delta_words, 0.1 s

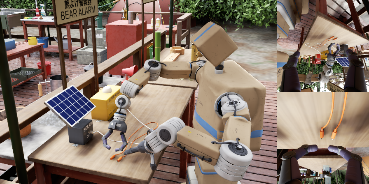R -131 764 1234, -22 87 -45, 90 0 -44, 26, tips 0 -21 130, 0 21 131. L 17 651 1052, -18 63 76, -97 0 -23, 126, tips 0 75 146, 0 -74 147. Base. Camera 811, 0 35 93, 100 1 0

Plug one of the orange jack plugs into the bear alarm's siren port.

R down 4 tipaway 0 close 1t500500500i500500500 L near 1 B500500500
